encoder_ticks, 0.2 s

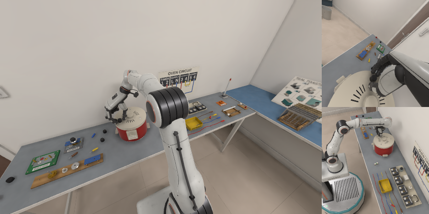R joints -5 24 80 9 95 -127, 607 181 177, -2 -1 -100, -9 100 -1, 32, tips 22 40 177, 34 93 177, 9 93 177, -15 59 84, -32 58 75. Torso joints 384. Camera 22 124 682, 73 -30 -61, -38 -92 0
1991,2317,2964,2147,3131,606,32,22,40,177,34,93,177,9,93,177,-15,59,84,-32,58,75,384

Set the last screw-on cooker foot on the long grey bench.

1993,2230,3085,2241,2932,821,32,22,39,177,34,93,177,9,93,177,-15,58,91,-31,56,82,384
